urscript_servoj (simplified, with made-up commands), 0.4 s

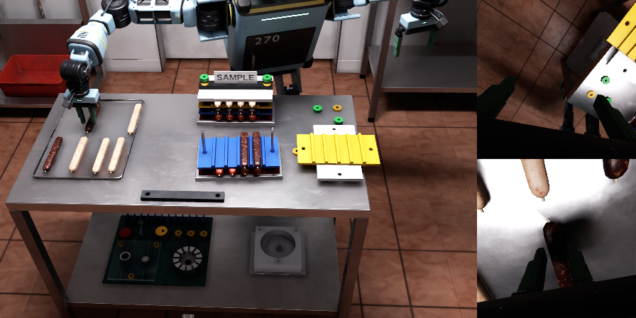R joints 107 111 -96 84 -86 78 -12, 218 -739 38, -1 0 -100, -27 -96 0, 29. L joints 139 60 -88 102 108 -110 49, 452 342 292, 1 0 -100, 7 -100 0, 110. Torso joints 429. Base. Camera 1788 -500 1228, -71 14 -69, 22 98 -3
right: servoj([1.8658, 1.9319, -1.6781, 1.4616, -1.5029, 1.3594, -0.2019])
right: rq_move(188)
left: servoj([2.4287, 1.0490, -1.5357, 1.7809, 1.8792, -1.9181, 0.8628])
left: rq_move(0)
set_torso([0.429])
set_base([0.000, 0.000, 0.0000])

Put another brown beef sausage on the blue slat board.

right: servoj([1.8544, 1.9220, -1.7205, 1.4547, -1.4907, 1.3074, -0.2036])
right: rq_move(201)
set_base([0.000, 0.000, 0.0002])
